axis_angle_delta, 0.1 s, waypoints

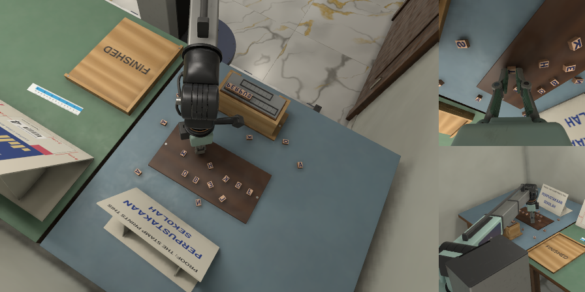R 454 -729 26, 0 0 -100, 68 -74 0, 15. Camera 603 -979 743, -13 36 -92, 86 50 7

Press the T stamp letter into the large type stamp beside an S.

position: 0.2 0.5 1.9; rotation: -0.35 -0.31 -0.89 0.1; gripper: 0.0
